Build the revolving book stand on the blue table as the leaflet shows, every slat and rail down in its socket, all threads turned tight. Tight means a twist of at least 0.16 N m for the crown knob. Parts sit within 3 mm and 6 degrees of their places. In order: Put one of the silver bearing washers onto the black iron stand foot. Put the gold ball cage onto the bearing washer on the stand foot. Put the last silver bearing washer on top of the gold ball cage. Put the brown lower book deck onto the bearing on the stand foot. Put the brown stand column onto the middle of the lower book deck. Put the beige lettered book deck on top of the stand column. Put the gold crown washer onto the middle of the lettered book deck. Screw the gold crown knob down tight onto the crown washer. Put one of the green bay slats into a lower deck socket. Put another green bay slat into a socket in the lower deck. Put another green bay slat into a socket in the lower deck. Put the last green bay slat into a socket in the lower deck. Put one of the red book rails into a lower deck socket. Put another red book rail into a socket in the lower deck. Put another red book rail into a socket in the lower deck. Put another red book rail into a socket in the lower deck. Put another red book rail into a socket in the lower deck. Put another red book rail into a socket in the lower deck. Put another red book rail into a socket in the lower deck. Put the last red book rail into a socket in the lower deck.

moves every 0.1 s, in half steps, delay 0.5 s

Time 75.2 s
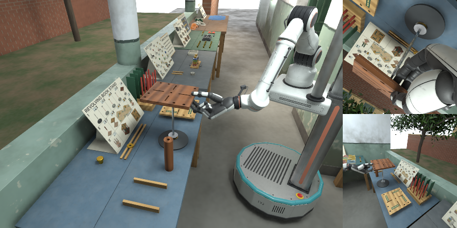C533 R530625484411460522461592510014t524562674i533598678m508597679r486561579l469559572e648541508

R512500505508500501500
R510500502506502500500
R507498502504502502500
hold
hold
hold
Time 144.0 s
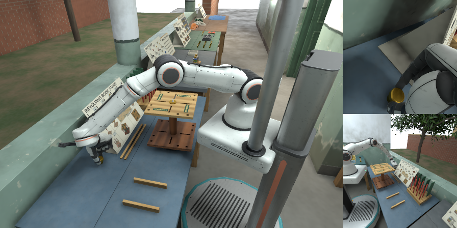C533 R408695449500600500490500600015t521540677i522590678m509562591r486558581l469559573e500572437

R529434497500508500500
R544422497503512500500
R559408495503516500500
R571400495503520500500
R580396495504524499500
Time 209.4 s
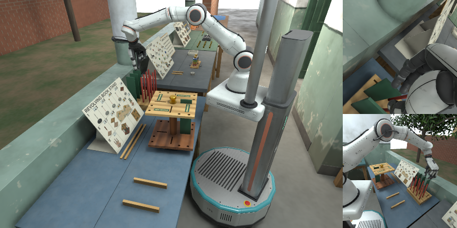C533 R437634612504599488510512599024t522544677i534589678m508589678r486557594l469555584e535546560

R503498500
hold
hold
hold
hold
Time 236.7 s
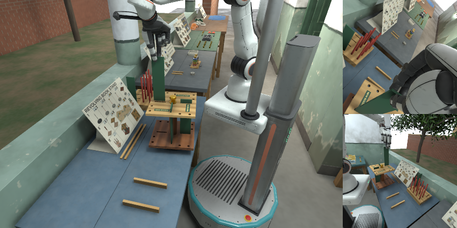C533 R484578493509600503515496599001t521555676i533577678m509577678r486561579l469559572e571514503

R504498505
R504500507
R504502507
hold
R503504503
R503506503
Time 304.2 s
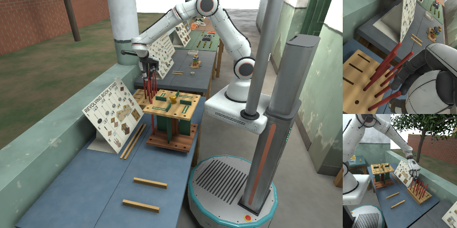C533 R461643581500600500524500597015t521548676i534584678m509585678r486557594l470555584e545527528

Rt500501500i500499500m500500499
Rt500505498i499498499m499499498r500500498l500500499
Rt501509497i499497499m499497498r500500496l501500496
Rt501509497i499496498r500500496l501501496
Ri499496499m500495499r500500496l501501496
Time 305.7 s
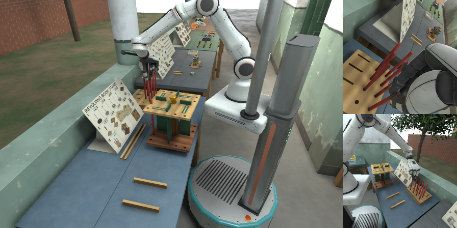C533 R461642581500600500524500597000t522555676i534573678m509577677r486558585l470557576e545527528

R503440500
R505434496t499508497r499502499
R505418475
R507408447500498500500
R510412416500494500500
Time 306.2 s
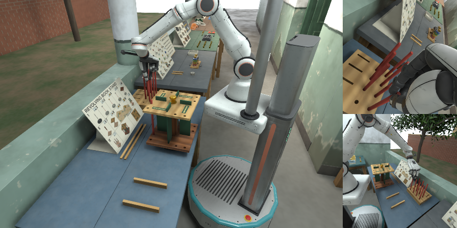C533 R461641581500600500524500597000t522555676i534573678m509578678r486559581l469559573e546526528

R512424393500492500500
R514432381500488500500
R515438378500482500500
R518440375501472502500
R519440377503462503500
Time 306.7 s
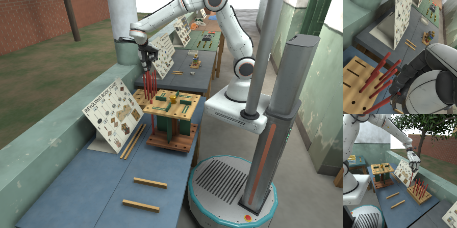C533 R461621575499600501524500597000t522555676i534573678m509578678r485561579l469559572e554521524

R520440378503452503500
R520442378503446503500
R520442375501440504500
R520442378500438506500
R520440378500440503500
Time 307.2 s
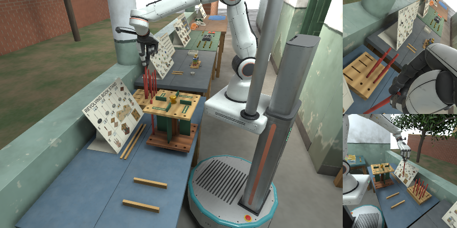C533 R464602544497600503508498600000t522555676i534573678m509578678r485561579l469559572e568514514

R520442378498442501500
R518448382497448500500
R519454389497454497500
R516472405499462493500
R513488426501470489500
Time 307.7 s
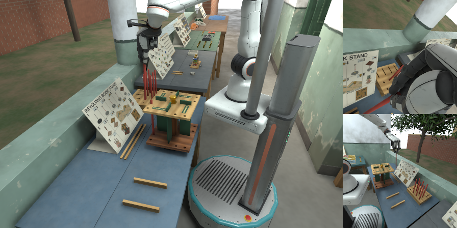C533 R468586510491600504458492591000t522555676i534573678m509578678r485561579l469559572e589509513

R509508458499482490500
R504518483
hold
R503504500
hold
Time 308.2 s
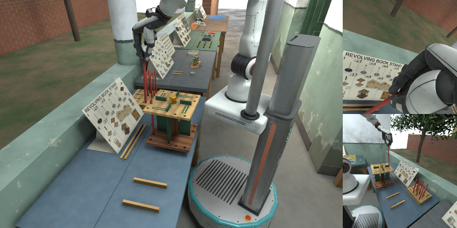C533 R473574480492600502422492563000t522555676i534573678m509578678r485561579l469559572e596509515

hold
hold
hold
R500498503
hold
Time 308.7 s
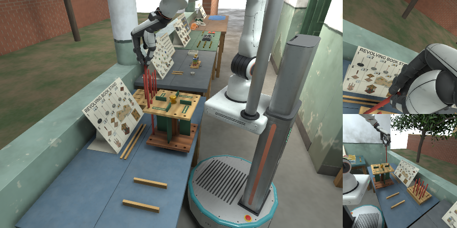C533 R474576473496600502418496556000t522555676i534573678m509578678r485561579l469559572e594509514

R500500503
hold
hold
hold
R498502507
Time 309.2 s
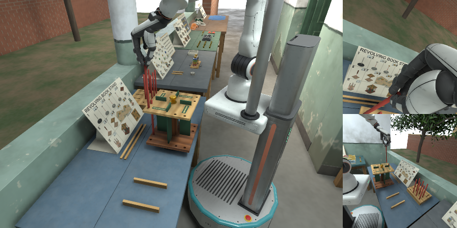C533 R474576473496600502418496556000t522555676i534573678m509578678r485561579l469559572e594509514

R495506512
R494506515502500499500
R495504512
R498502507
Rt498508498m500494497
hold
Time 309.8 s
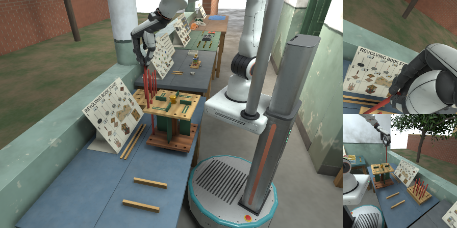C533 R474577474496600502418496556000t522555676i534573678m509578678r485561579l469559572e594509514

hold
R500498503t499507498i500499500
R498500507t499505498m499495498
R498502510
R499504508
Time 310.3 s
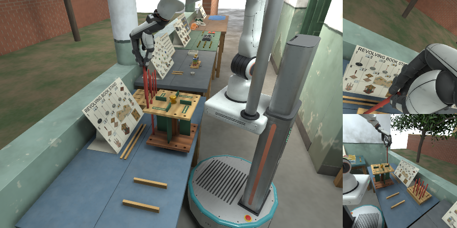C533 R472578476497600502417496556000t521555676i534573678m509578678r485561579l469559572e593509513

R501504504
R501504504
R501506504
R501508502
R501510502
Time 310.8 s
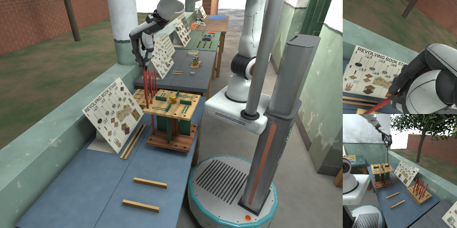C533 R472578477497600502417496556000t521554676i534573678m509577678r485561579l469559572e593509513

R501510502
R503508503
R501498502t499506498i499498499
R501494502t501506498i499496498m500497499
hold
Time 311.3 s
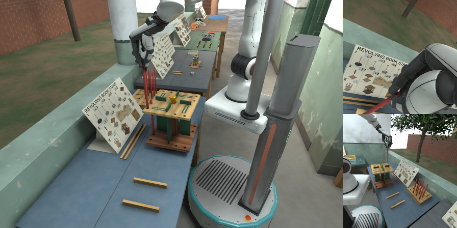C533 R472580478497600502417496556000t521554676i534573678m508577678r485561579l469559572e593509513

hold
hold
hold
R501492502
R503486500
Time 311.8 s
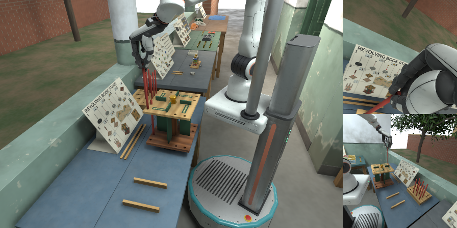C533 R472581477497600502418496556000t521555676i534573678m508576677r485561579l469559572e593509513

R505482496
R506480492
R505484490t501507498
R504490492
hold
Ri498496499
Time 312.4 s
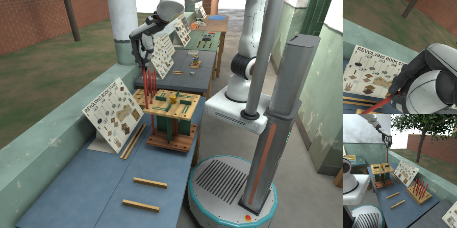C533 R472579477497600502417496556000t521555676i534573678m508577678r485561579l469559572e593509513

Rt501508498m500496498
hold
hold
R504504502501500502500i499495498
R505510503504500502500
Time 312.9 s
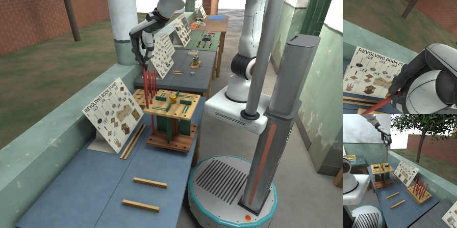C533 R472576475497600502418496556000t521555676i534573678m508577678r485561579l469559572e593509513

R504510505505500503500
R503508503
R503504503501500502500
hold
hold
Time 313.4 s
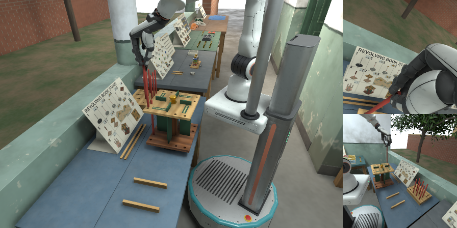C533 R473577475496600503417495556000t521555676i534573678m508577677r485561579l469559572e593509513

hold
hold
R500498503
R500500506
R500502506
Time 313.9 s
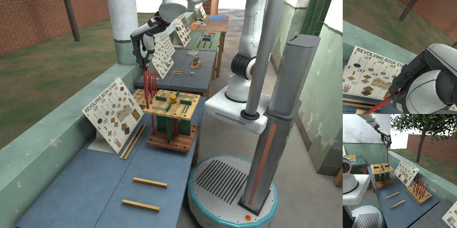C533 R473579476495600506418492556000t521555676i534573678m508577677r485561579l469559572e593509513

R501504504
R501506504
R501506504
R501508502
R501510502
R501510502
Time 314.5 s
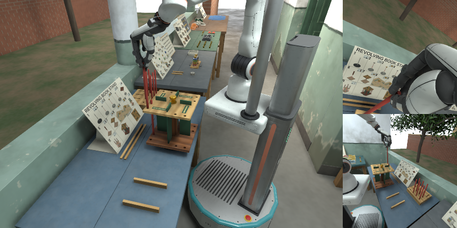C533 R472579476495600506418493556000t521555676i534573678m508577677r485561579l469559572e593509513

R501508502
hold
hold
R503498503
hold
